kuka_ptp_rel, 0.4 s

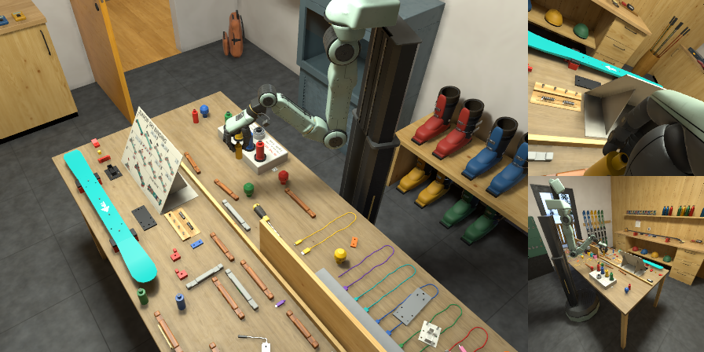R joints 9 -8 140 2 -95 -1, 461 -32 1090, 0 1 -100, 99 -12 0, 21, tips 19 32 149, 31 73 151, 8 72 150, -13 52 67. Torso joints 812. Base. Camera 622 1339 2298, -14 -69 -71, -98 19 0

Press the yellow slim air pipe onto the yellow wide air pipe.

PTP_REL {A1 10.55, A2 1.16, A3 -0.55, A4 -6.45, A5 -0.97, A6 7.83}
GRIP(6.8)
